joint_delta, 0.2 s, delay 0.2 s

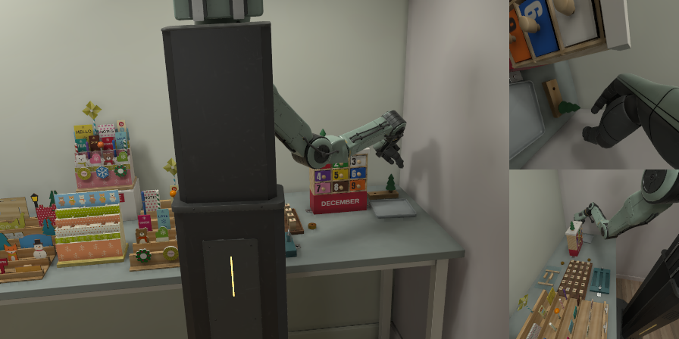R joints 57 36 64 36 -65 -100, 573 -575 159, 26 -54 -80, 90 43 0, 18, tips 20 30 148, 20 83 150, 8 52 89, -13 48 80. Torso joints 720. Base. Camera -1219 -98 781, 94 3 -33, 1 -100 -5

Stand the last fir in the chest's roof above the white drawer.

R473560325554581388501t501499500i500500500m500500499r500500500 B500500500
